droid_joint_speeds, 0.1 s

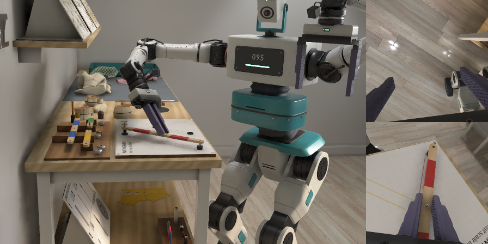R joints 93 61 -103 99 -52 58 -82, 466 -170 49, 1 66 -75, 96 19 18, 20. L joints -33 125 55 89 119 -105 28, 426 370 272, 0 0 -100, 0 -100 0, 128. Torso joints 216. Base. Camera 1542 821 452, -74 -62 -24, -65 76 3

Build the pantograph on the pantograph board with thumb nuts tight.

[-0.02, -0.02, -0.09, -0.02, 0.02, -0.09, -0.08, 1.00, -0.02, -0.02, -0.01, 0.04, -0.02, 0.03, 0.01, 0.00, 0.017, 0.000, 0.000, 0.00]
